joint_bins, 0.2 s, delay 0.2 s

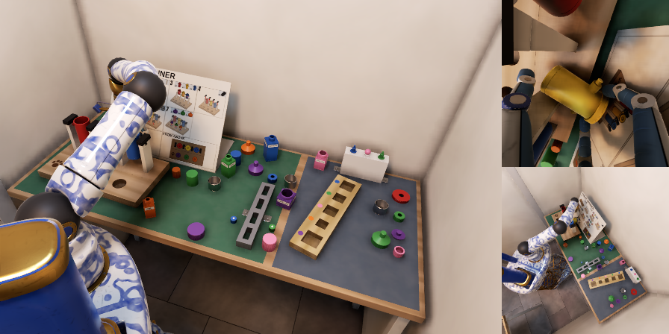R joints -125 -64 -118 79 -52 75 64, 554 -186 63, -9 8 -99, 57 -81 -12, 93, tips 0 -88 145, 33 18 147, -33 18 147. Torso joints 532. Base. Camera -513 -164 838, 69 -31 -66, -37 -93 5

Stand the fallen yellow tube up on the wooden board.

129 131 130 129 130 130 129 141 128 128 128 128 128 128 128 128 128 128 128 128 128
